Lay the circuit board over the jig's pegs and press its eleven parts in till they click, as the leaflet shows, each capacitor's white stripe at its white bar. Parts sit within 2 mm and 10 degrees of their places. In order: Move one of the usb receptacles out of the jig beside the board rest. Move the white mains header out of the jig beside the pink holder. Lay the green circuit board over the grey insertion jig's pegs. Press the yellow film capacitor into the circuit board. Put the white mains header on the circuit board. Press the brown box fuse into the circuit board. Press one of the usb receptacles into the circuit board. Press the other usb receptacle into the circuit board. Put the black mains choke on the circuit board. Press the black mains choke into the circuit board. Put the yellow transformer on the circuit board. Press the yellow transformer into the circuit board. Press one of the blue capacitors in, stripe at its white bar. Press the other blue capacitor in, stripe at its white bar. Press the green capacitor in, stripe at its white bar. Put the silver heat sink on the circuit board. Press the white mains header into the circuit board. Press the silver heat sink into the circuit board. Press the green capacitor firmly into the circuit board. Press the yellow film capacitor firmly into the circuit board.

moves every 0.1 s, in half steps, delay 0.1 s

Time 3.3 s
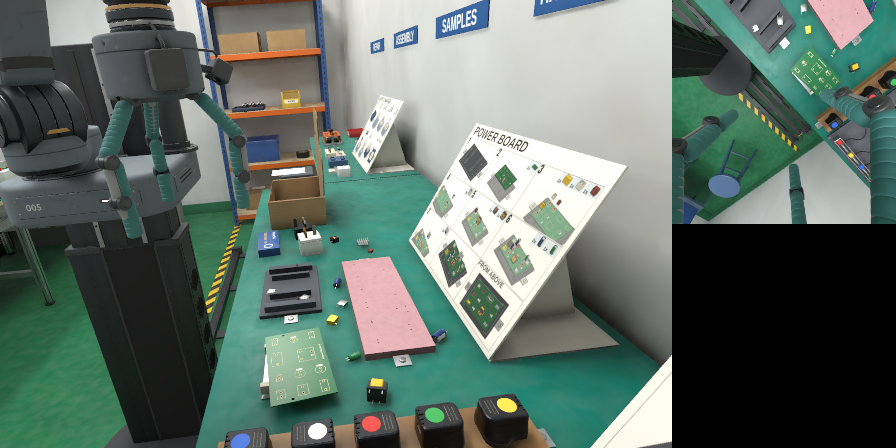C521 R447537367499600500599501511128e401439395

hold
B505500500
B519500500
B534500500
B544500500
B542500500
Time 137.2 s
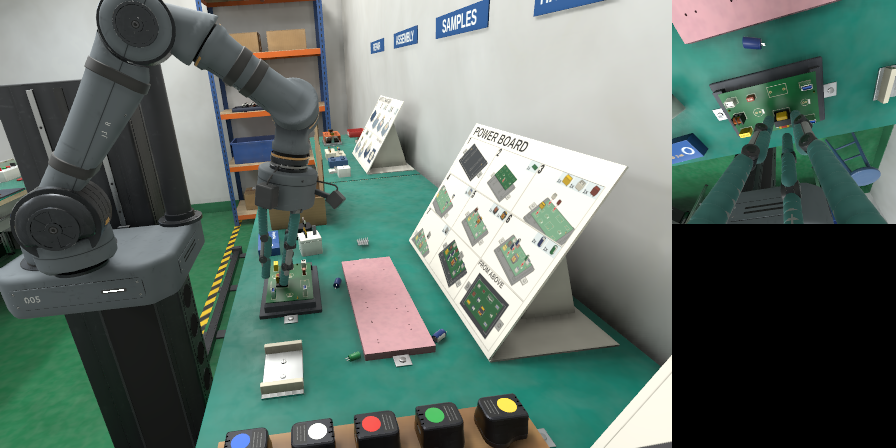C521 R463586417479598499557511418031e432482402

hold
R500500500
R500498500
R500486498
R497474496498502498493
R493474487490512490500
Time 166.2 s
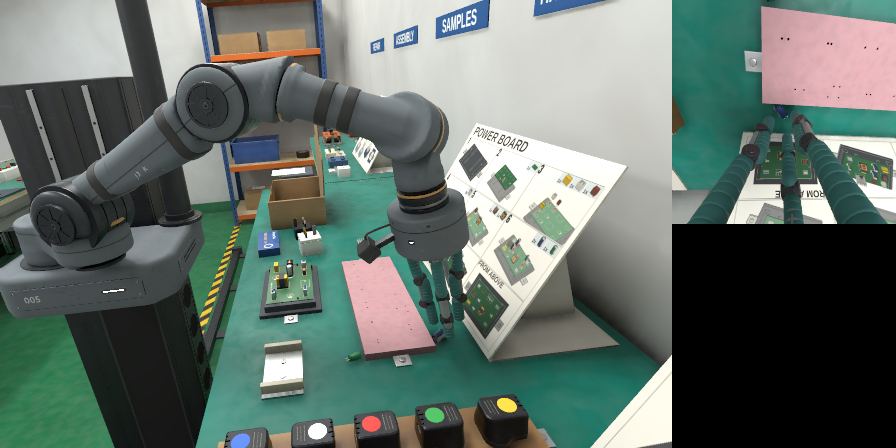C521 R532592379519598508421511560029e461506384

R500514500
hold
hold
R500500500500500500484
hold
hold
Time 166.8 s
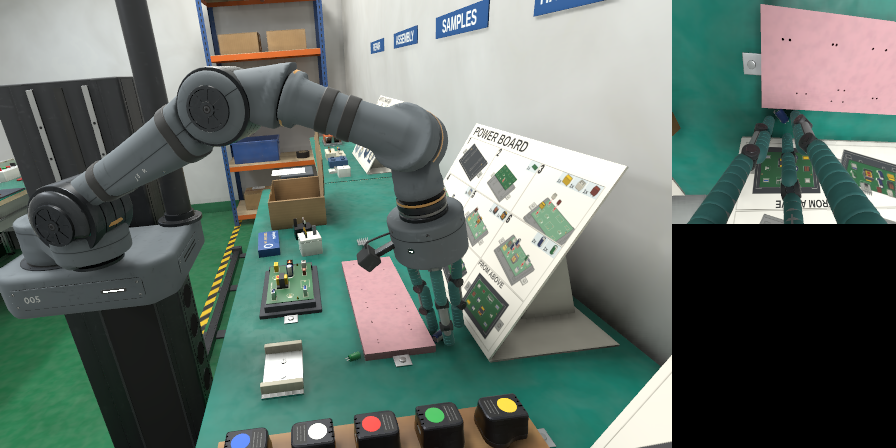C521 R532594379519598508421511560025e461507384

hold
hold
hold
R500500500500500500497
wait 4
R500482500
R494466501
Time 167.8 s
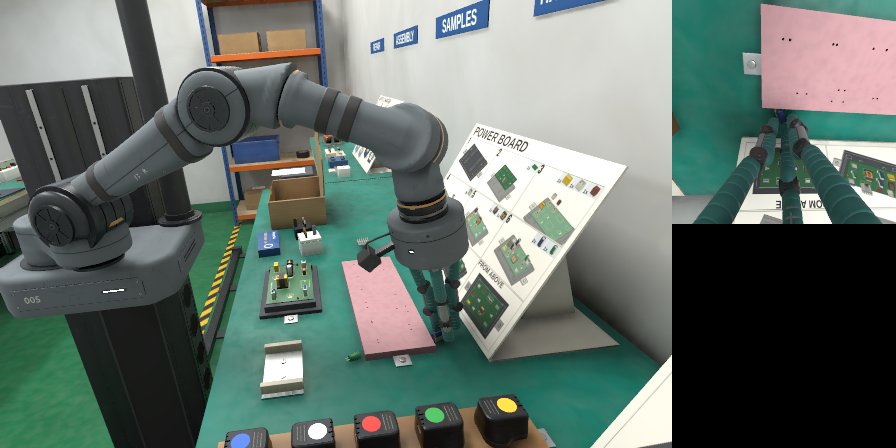C521 R531593379519598508421510560016e461507384

R467462510
R434472519
R409482524
R397494526
R394500529
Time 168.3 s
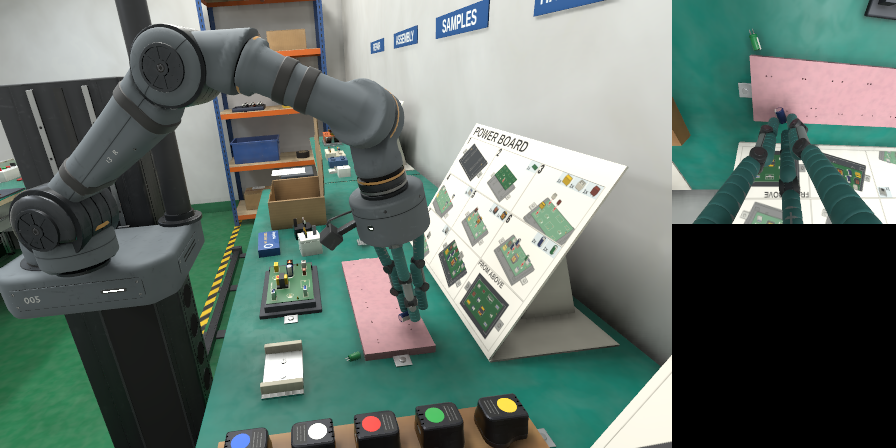C521 R514586384520598508421512560016e445492384

R395500528
R399500528
R405502526
R428508520
R452514513
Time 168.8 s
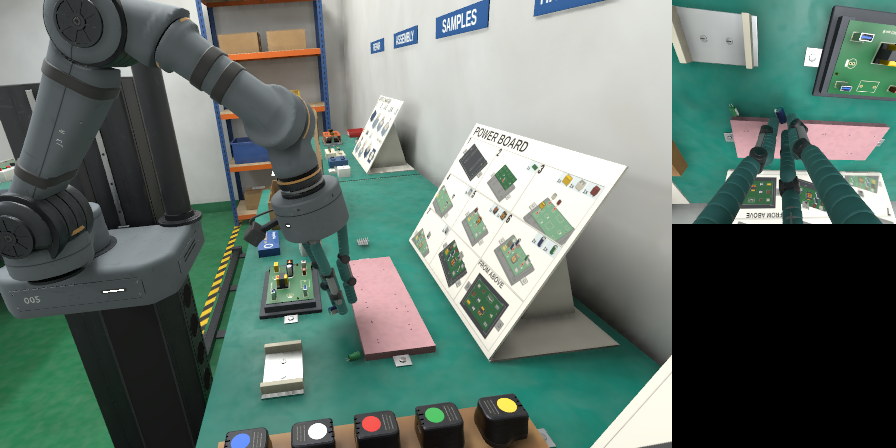C521 R489587391521598507421512560016e425481386

R473522507
R489526504
R496528501
R498526500
hold
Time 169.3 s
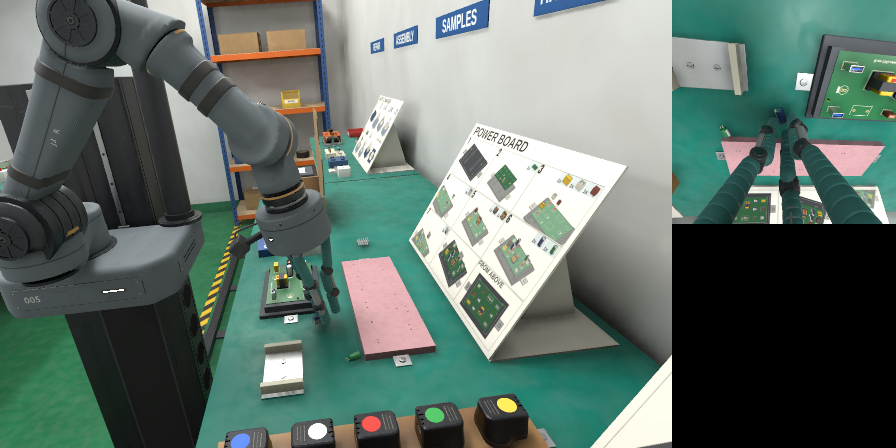C521 R485593392519598508421511560016e426482386

R500504500
hold
hold
R500500500500500500514
R500498500
R500484500500506500500
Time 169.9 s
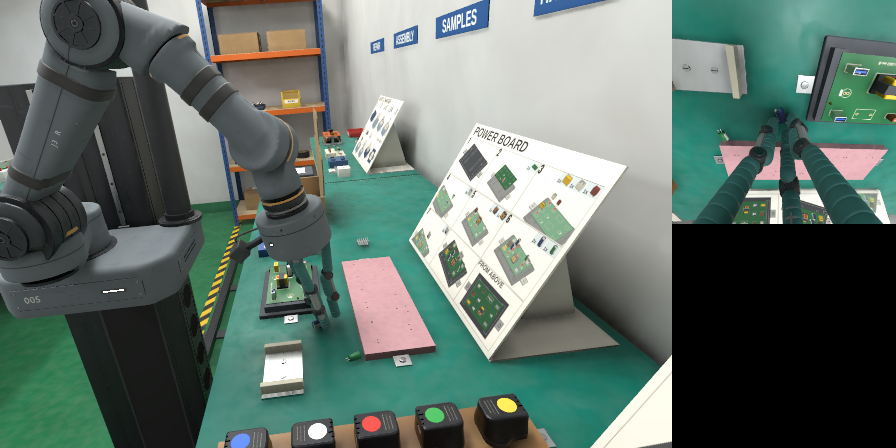C521 R485593392519598508421511560022e426482386

R500472500502514502505
R498476498505536505500
R495488497510558508500
R495496497512570510500
R495500497511576512500
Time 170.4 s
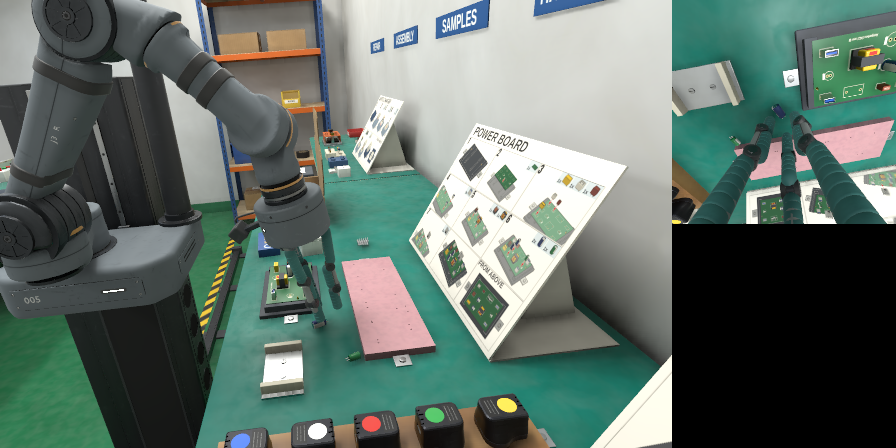C521 R484589392517598507450503586027e425480386

R493502497511578512500
R495502497510578510500
R493500497508578509500
R493500497508578509500
R493500497508578509500
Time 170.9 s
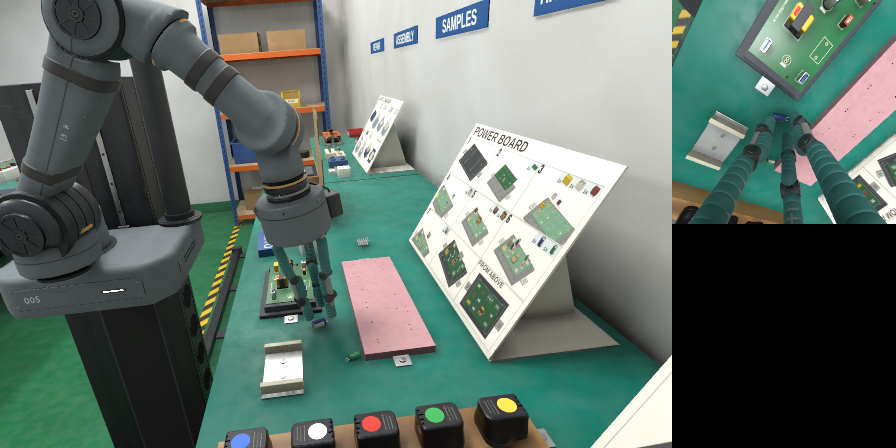C521 R483589391512599505520493598027e427480387

R495500497506578509500
R495500497506578509500
R495500497506580509500
R495500495503580507500
R495500497503578507500
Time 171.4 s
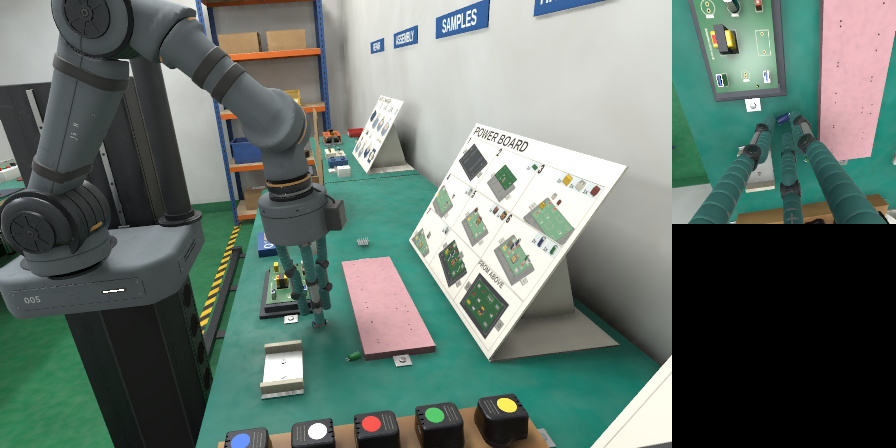C521 R481589390507600503581493558027e429479389

R494500499503578507500
R495500497501580506500
R493500495501578506500
R493500497501578506500
R495500497499574506500
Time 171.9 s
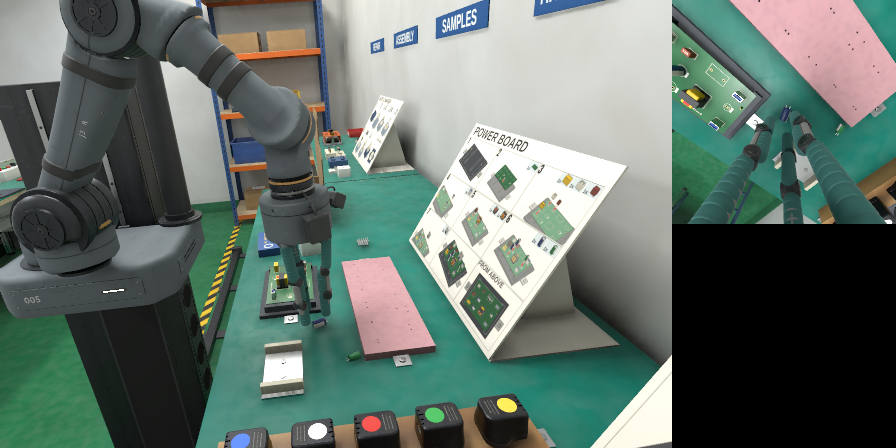C521 R480589389503600501599497489027e431479390

R496502499499568506500
R498502498499552504500
R498500498498534502500
R498500498500518500500
R498500500500506500500
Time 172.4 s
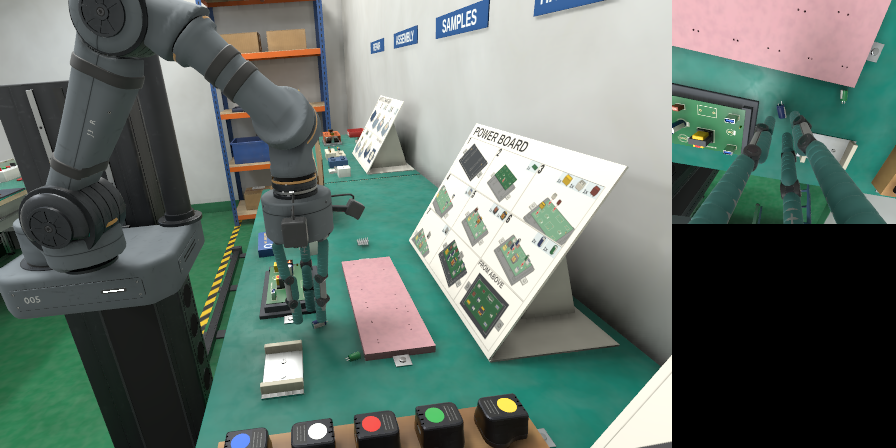C521 R479589389500600500586500449027e432479391

R500500500
hold
R500502500
R498510500
R498518500
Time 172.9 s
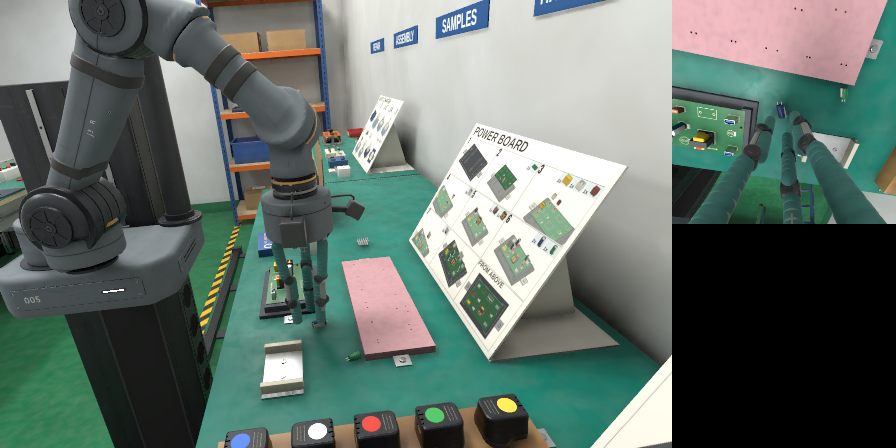C521 R479590389500600500586500449027e432479391

R500522500
R500520500
R500514500
hold
hold
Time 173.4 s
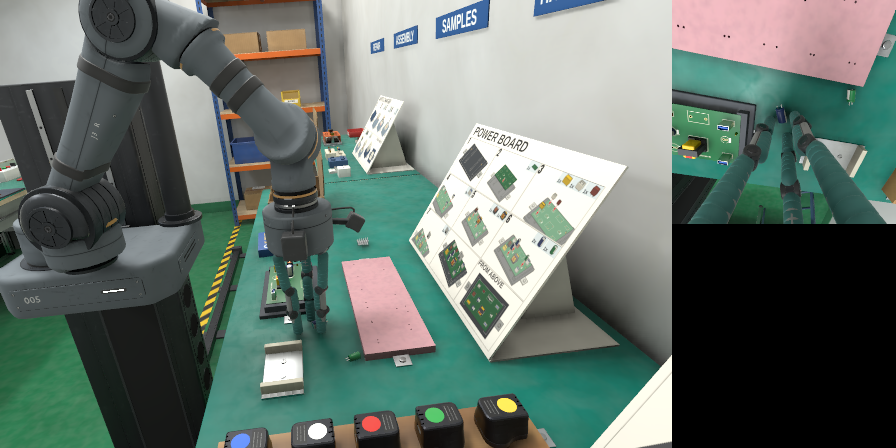C521 R479594389500600500586500449027e435481391

R500498500500500500487
hold
R500500500
hold
hold
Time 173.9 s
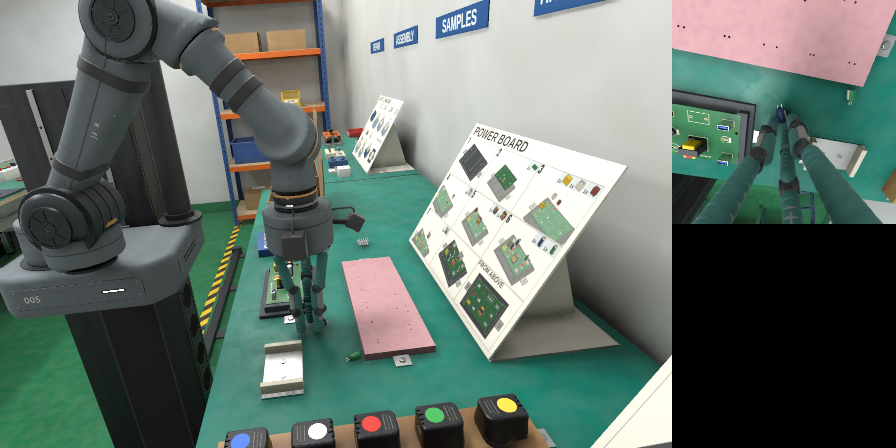C521 R479594389500600500586500449016e435481391

hold
R501484504498504502500
R506472511500508508500
R520476531496522521500
R532490549493534536500
R540498559488540543500
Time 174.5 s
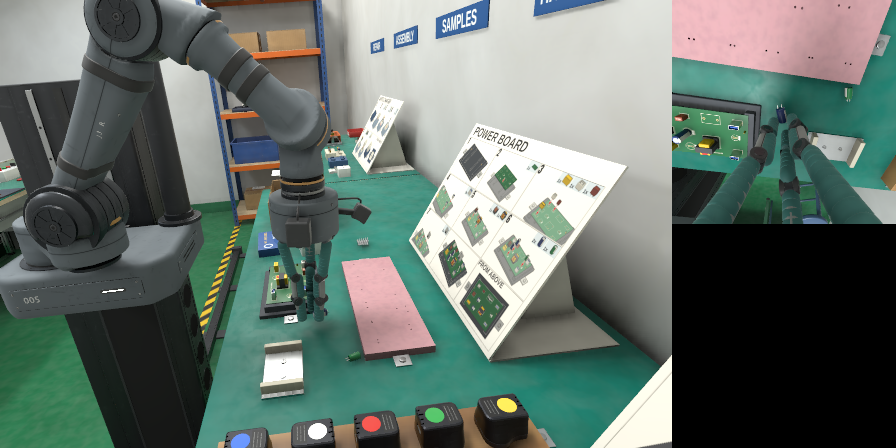C521 R481589393489599499579508439016e444484396

R538500558484540542500
R527500546486532533500
R518502531490520522500
R509502515494510511500
hold
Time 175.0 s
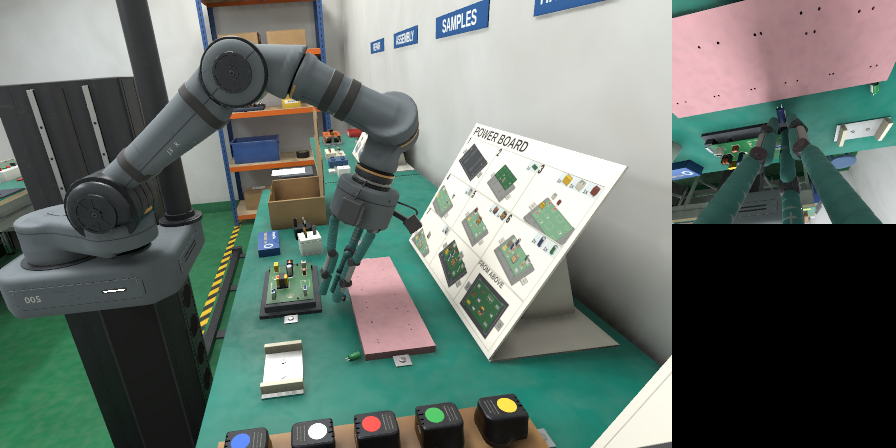C521 R489589405460591496555521419016e464500407

R500500500
R500500500
hold
R500506500
R500508500
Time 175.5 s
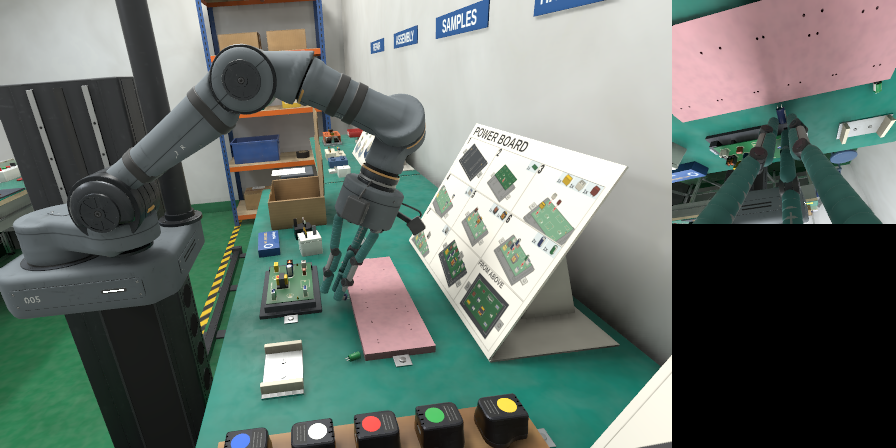C521 R489589405459591496555521419016e464500407

R504506501
R508502500500500498500
hold
R504500499500500498500
R504496499502500487500
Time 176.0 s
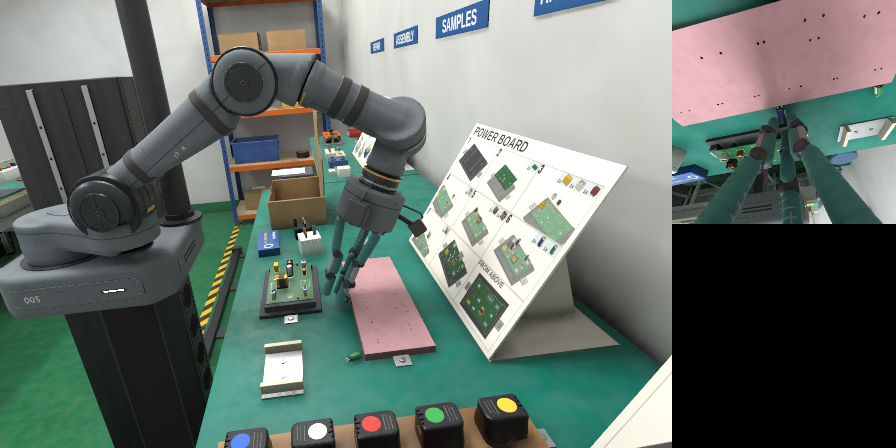C521 R490590405460591496555520419016e465501407

R506492501502500477500
R506488501503500473500
R506490501505500473500
R506492501504500471500
R506492501503500471500
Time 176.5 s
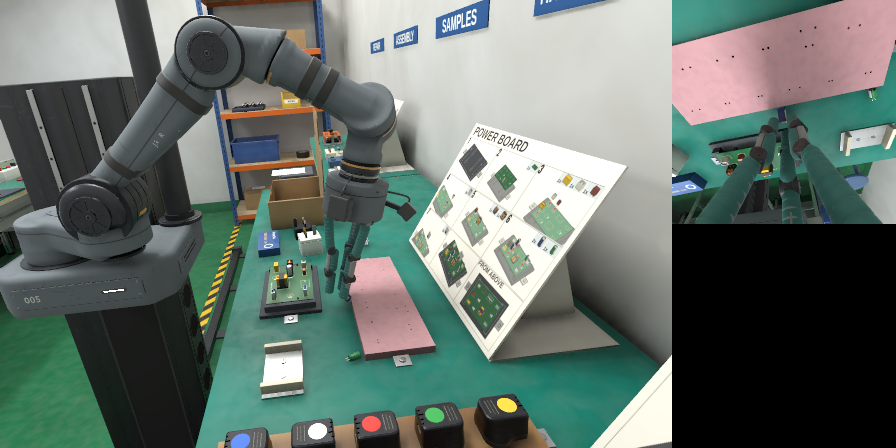C521 R491588405482598498558509419016e452489404

R509494502503500473500
R511496502503500475500
R506498499503500483500
hold
hold
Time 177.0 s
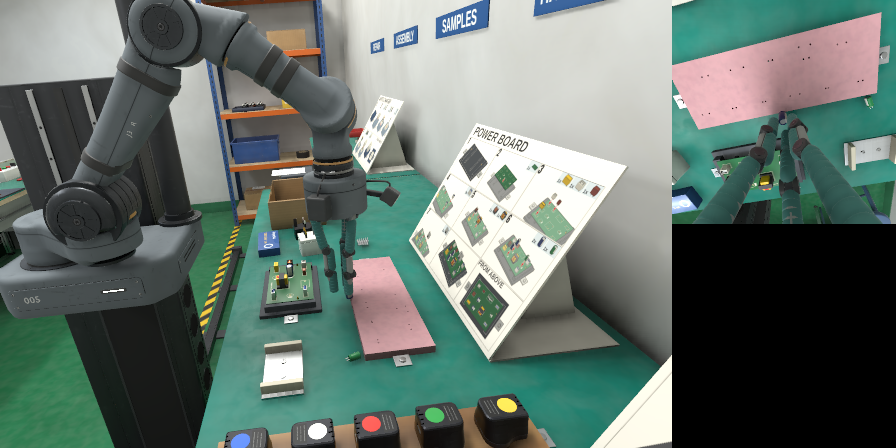C521 R493587405501600500559499419016e442483401

hold
R500500500
R500498500
R498484500
R496468501500500500493
R487450505500502502500
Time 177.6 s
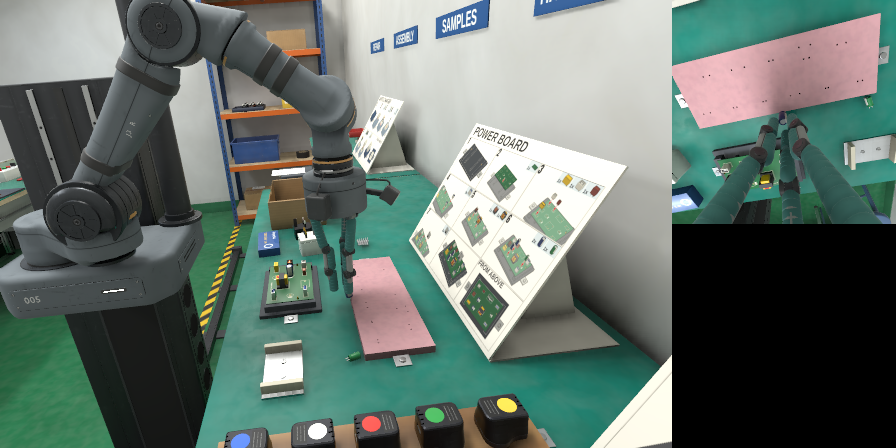C521 R493585405500600500559500419016e441482401

R474442513501504504500
R447460531502506508504
R420484548500510512500
R407498557499512516500
R405502557501512516500
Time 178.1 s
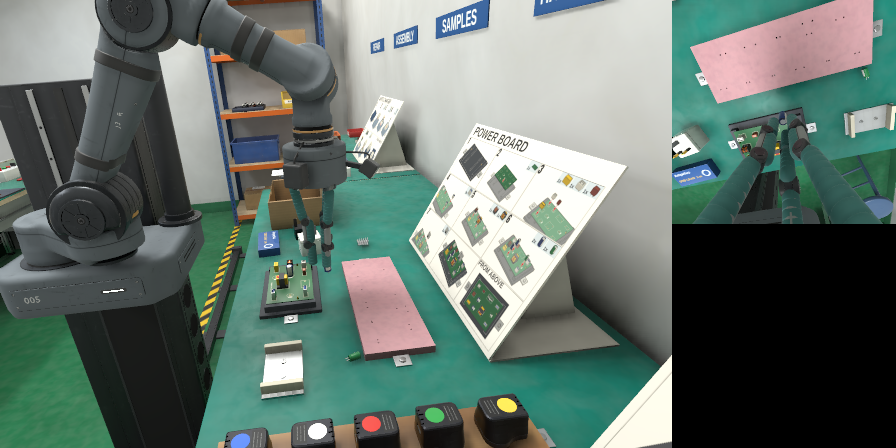C521 R480575413495600500554503416015e430476404

R412502552501510516500
R419504544501510514500
R439514534500508512500
R462524524500506508500
R484530511501502506500
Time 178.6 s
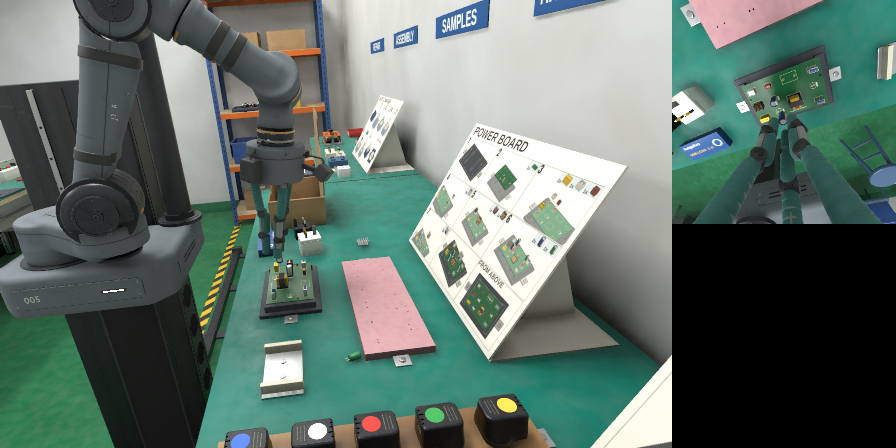C521 R460577425484599501546508411015e424473408

R494530503
R500518500
hold
hold
R502504500500506500500
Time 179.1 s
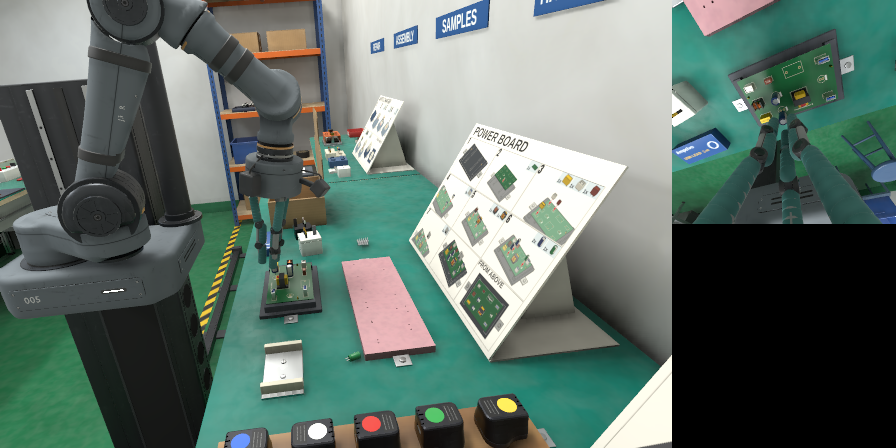C521 R459582426482598502545510411015e426474409

R504508499500510502500
R502508500500508502500
R502506500
R500506500
R500506500
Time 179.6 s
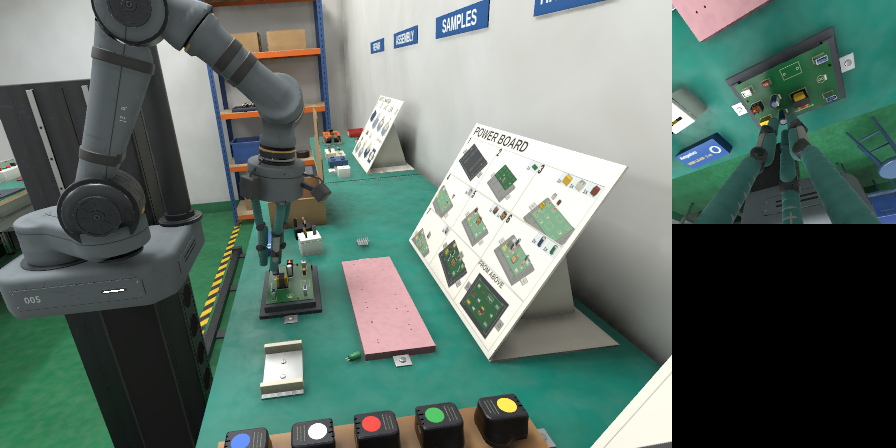C521 R459584426482598503541510409015e428475409

R500504500
R500502500
hold
hold
R500504500500500502500
R502508498
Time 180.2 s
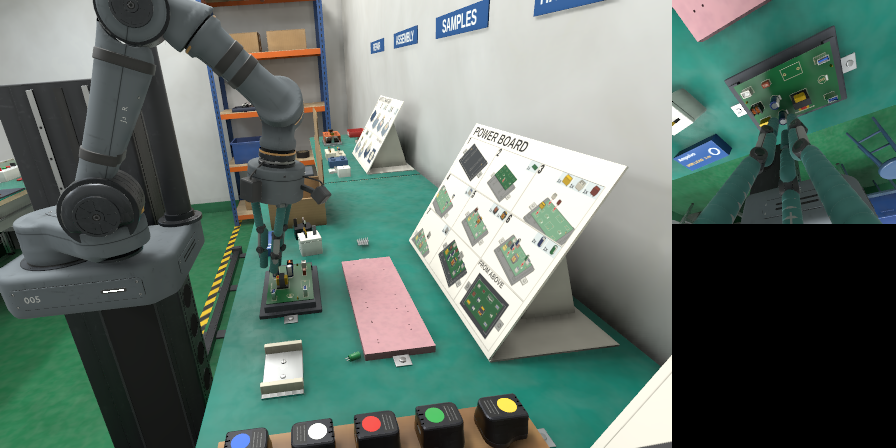C521 R459585426482598503541510409015e429475409

R502512498502500502500
R502514498
hold
hold
R498502500
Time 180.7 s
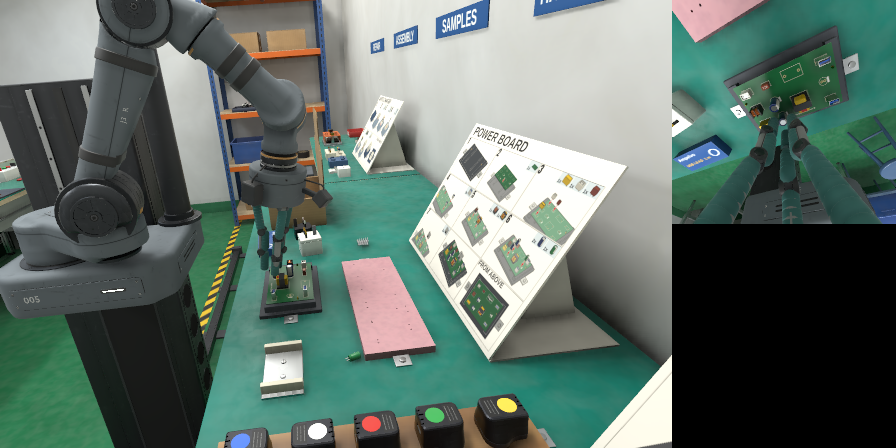C521 R459586425481598504540512409015e430476409

R498496500
R498494500
R500492500
hold
hold
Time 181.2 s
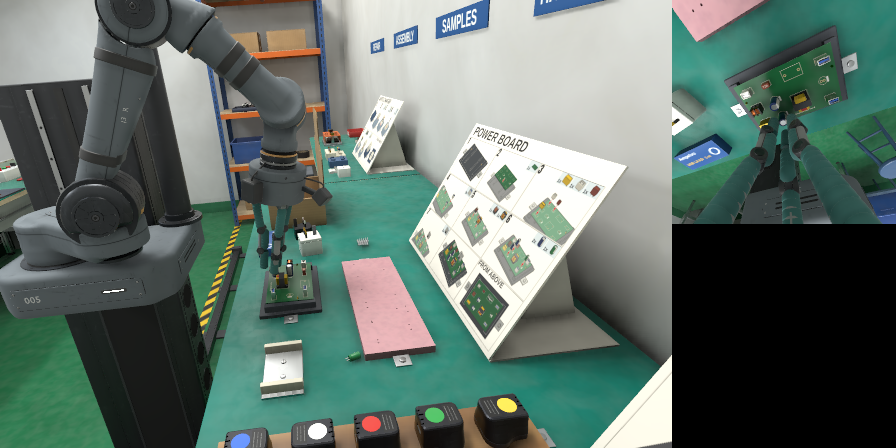C521 R459584425481598504540512409015e429475409

hold
R500490500
R498482500500500502500
R498486500
hold
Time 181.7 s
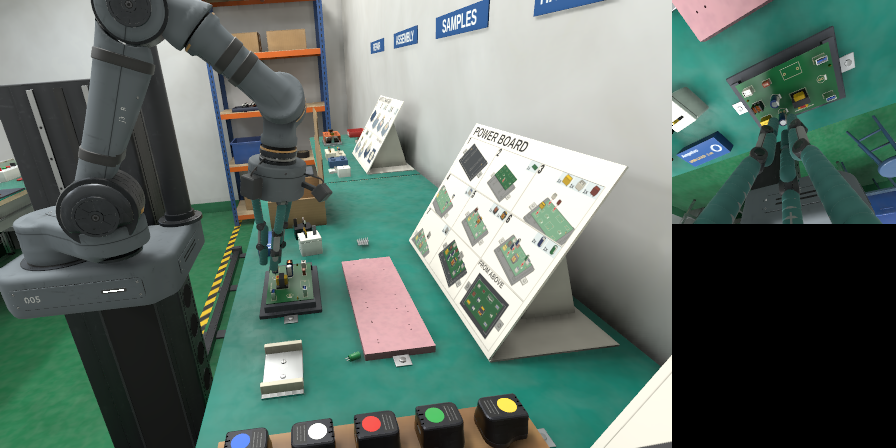C521 R459582425480598504540512409015e428475408

hold
hold
R500506500496498491500
R498514500493498485500
R498512502496498489500
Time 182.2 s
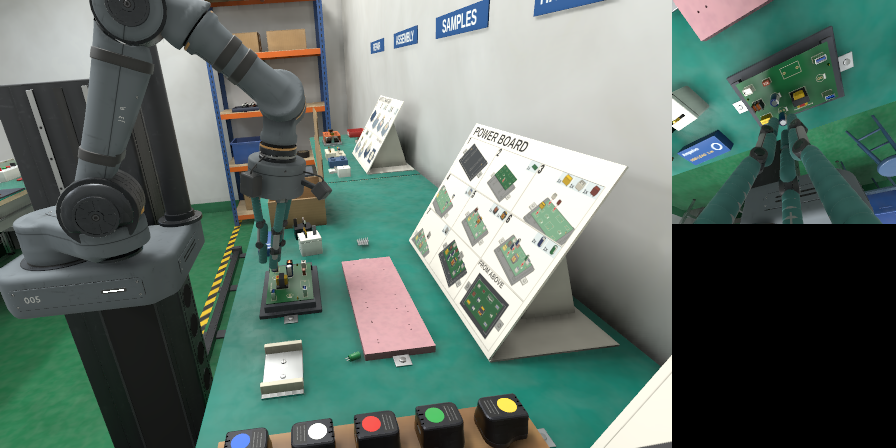C521 R459583425484599502541509409015e426474409

R500508500
R502506500
R500506500500500500500
R500504500
hold
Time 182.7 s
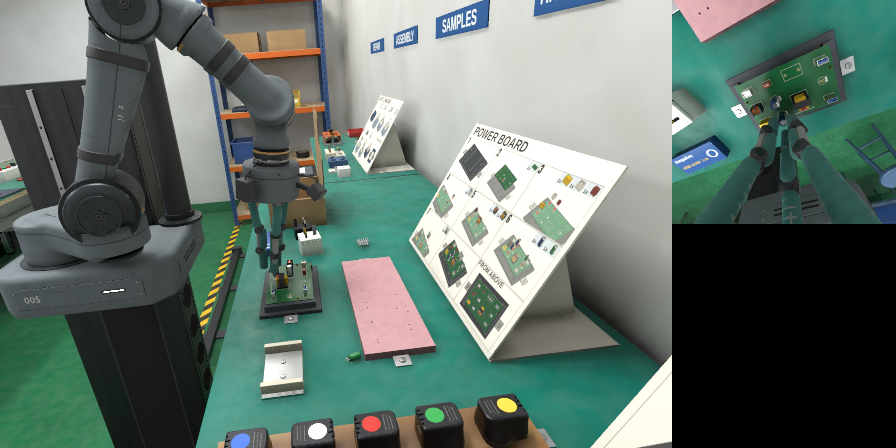C521 R459585426487599501542507410015e426474409

hold
hold
hold
R500506500
R500512500
R500514500
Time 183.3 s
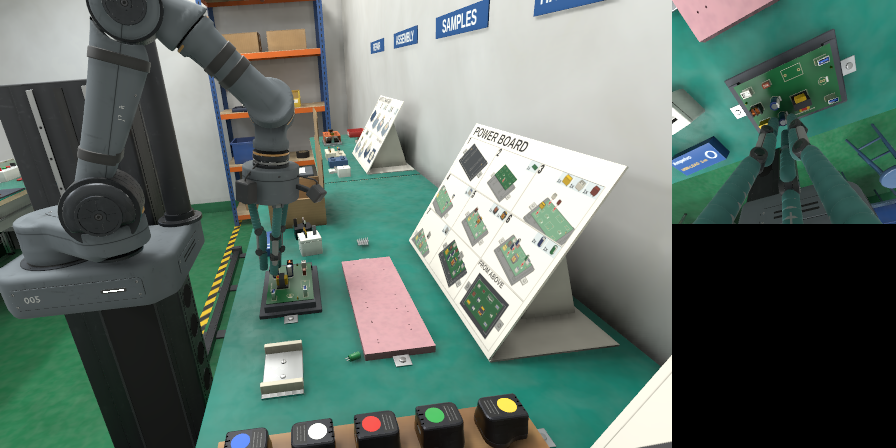C521 R459586426487599501542506410015e426474409

R500518500
R500518500
R500512500
R500502500
R500494500
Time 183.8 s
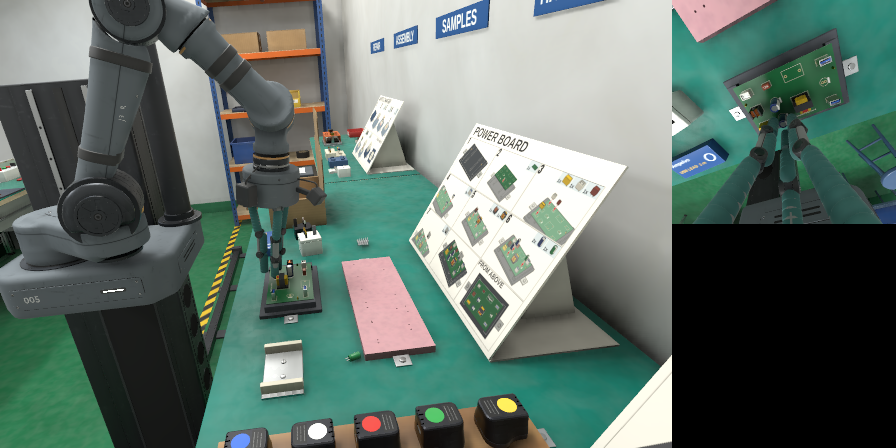C521 R459587426487599501542506410015e427475410

R500490500
R500490500
hold
hold
hold
R500506500
